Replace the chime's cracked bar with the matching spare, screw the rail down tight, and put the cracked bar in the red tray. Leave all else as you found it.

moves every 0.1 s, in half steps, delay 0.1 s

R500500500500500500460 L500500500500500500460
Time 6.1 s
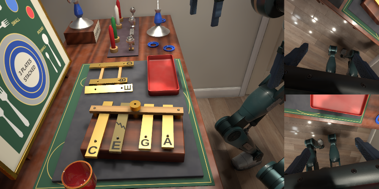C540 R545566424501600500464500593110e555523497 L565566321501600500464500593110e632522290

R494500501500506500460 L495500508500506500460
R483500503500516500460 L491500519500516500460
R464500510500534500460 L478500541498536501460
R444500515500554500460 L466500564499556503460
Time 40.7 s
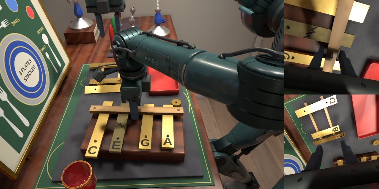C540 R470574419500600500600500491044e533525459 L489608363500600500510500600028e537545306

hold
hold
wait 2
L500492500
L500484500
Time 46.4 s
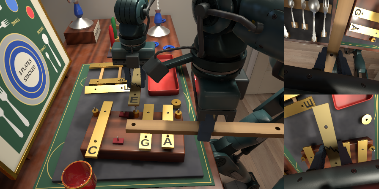C540 R491596381499600500600501494030e526527443 L522574314500600500510500600023e567528255

R547500603e548502597
R546500605502496499500e553510599
R546500605e561518596
R547504603502496499500e565526591
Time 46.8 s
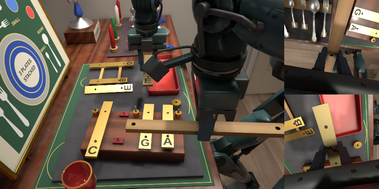C540 R501596402499600500600501496030e535527464 L522574314500600500510500600023e567528255

R543518597e566536584
R539534591502496499500e563540572
R531556572e551554558
R522566552e533558541
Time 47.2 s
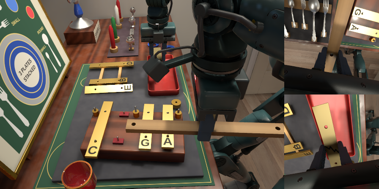C540 R509601422499600500600501499030e549534482 L522574314500600500510500600023e567528255

R513560530
R505540513
R502520503
hold
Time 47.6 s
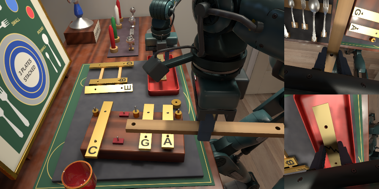C540 R512612427500600500600500499030e554543487 L522574314500600500510500600023e567528255

hold
hold
R500504500
R500514500
R500526500
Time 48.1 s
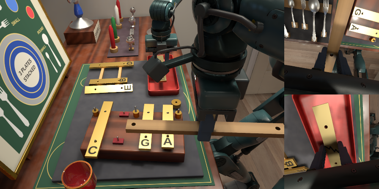C540 R512613427500600500600500499030e554543488 L522574314500600500510500600023e567528255

R500532500e497520502
R500530500
R501524502
R500514500
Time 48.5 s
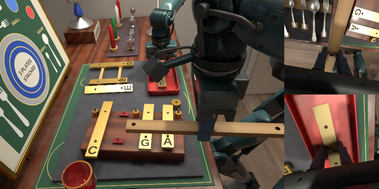C540 R512620427500600500600500499030e552546487 L522574314500600500510500600023e567528255

R502508499
hold
hold
R500498500
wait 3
R500500500500500500518
